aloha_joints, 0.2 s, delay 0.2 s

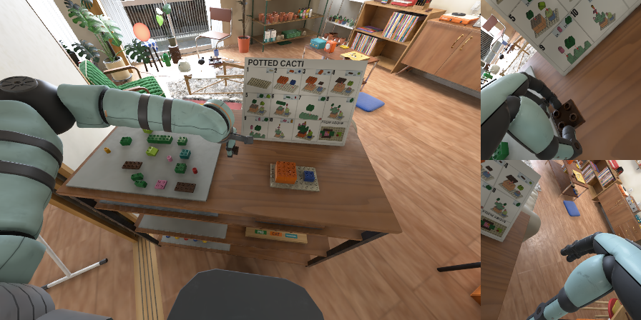R joints 114 97 -68 107 -132 123 -164, 448 -368 377, -8 3 -100, 90 -42 -8, 81, tips 13 -10 103, 18 89 104, 3 90 105. L joints 96 53 -88 112 82 -82 114, 515 87 90, -8 -5 -100, -100 -2 8, 17, tips 14 -19 91, 14 -58 92, 5 -38 53. Torso joints 230. Base. Head 7 43. Camera 148 9 499, 62 9 -78, 12 -99 -2
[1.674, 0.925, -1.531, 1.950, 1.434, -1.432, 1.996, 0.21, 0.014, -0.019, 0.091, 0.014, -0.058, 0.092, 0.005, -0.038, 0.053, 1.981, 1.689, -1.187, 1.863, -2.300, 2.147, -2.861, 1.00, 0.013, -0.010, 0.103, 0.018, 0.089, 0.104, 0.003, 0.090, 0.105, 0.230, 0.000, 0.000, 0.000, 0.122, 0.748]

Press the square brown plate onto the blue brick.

[1.740, 0.641, -1.521, 1.794, 1.491, -1.508, 2.134, 0.02, 0.014, -0.020, 0.090, 0.015, -0.053, 0.090, 0.005, -0.038, 0.053, 1.981, 1.690, -1.186, 1.863, -2.299, 2.146, -2.861, 1.00, 0.013, -0.010, 0.103, 0.018, 0.089, 0.104, 0.003, 0.090, 0.105, 0.230, 0.000, 0.000, 0.000, 0.123, 0.748]
